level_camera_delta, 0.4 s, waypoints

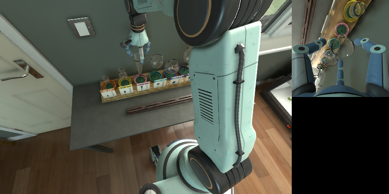R -35 463 500, 0 100 -1, -23 1 97, 81, tips 0 -49 146, 42 24 146, -42 24 146. Base. Head -14 62. Camera 717, 0 88 47, 100 0 0

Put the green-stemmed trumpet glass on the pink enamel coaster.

R540437453500500500501t500500500i500500500m499500500 B500500500 E501500
